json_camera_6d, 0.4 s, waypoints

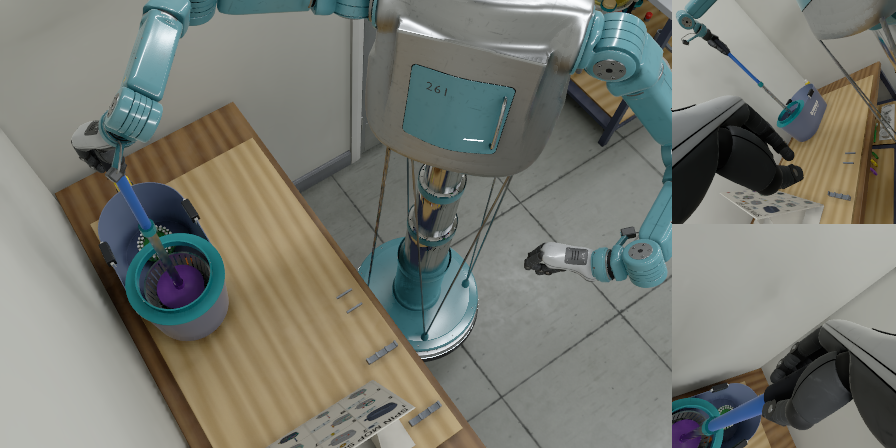R -412 -102 1229, -1 46 89, -91 -36 18, 22, tips 12 23 124, 21 57 124, 4 64 125. L 408 91 1399, -31 35 88, 92 35 18, 2, tips 15 -34 124, 16 -59 125, 6 -44 74. Base. Camera 1775, -2 -46 -89
{"right": {"position": [-0.412, -0.102, 1.229], "rotation": [-0.406, 0.808, -0.428, -0.914, -0.364, 0.180], "gripper": 0.022, "thumb": [0.012, 0.023, 0.124], "index": [0.021, 0.057, 0.124], "middle": [0.004, 0.064, 0.125]}, "left": {"position": [0.408, 0.091, 1.399], "rotation": [0.246, -0.867, 0.433, 0.919, 0.351, 0.181], "gripper": 0.002, "thumb": [0.015, -0.034, 0.124], "index": [0.016, -0.059, 0.125], "middle": [0.006, -0.044, 0.074]}, "base": [0.000, 0.000, 0.000]}

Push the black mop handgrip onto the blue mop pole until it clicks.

{"right": {"position": [-0.410, -0.103, 1.225], "rotation": [-0.143, 0.875, -0.463, -0.990, -0.132, 0.057], "gripper": 0.007, "thumb": [0.012, 0.041, 0.119], "index": [0.020, 0.050, 0.122], "middle": [0.004, 0.058, 0.123]}, "left": {"position": [0.409, 0.091, 1.398], "rotation": [0.246, -0.867, 0.433, 0.919, 0.351, 0.180], "gripper": 0.002, "thumb": [0.015, -0.035, 0.124], "index": [0.015, -0.059, 0.125], "middle": [0.006, -0.044, 0.074]}, "base": [0.000, 0.000, 0.000]}
